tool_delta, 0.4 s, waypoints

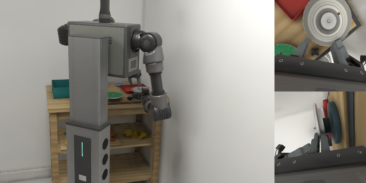R 67 585 2074, -11 0 99, 0 100 0, 6. L 4 536 2098, 19 94 28, 82 0 -57, 62. Base. Camera 651, 1 27 96, 100 -4 0

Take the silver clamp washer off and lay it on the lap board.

R500500500500500500494 L554511529483546527500 B500500500
